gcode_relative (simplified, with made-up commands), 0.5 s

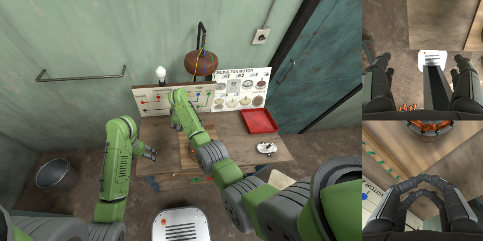R 582 -44 117, 0 0 -100, -80 60 0, 0, tips 18 -4 145, 18 6 146, -18 5 146, -18 -5 146. L 381 160 187, 0 0 -100, 0 -100 0, 126, tips 18 74 147, 18 -74 147, -18 -74 147, -18 74 147. Base. Camera 107 -7 828, 59 -6 -80, -11 -99 0

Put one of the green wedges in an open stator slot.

T1 G91 G1 X-39.3 Y-15.1 Z-0.2 A-0.1 B-0.1 C-19.9 S0.4
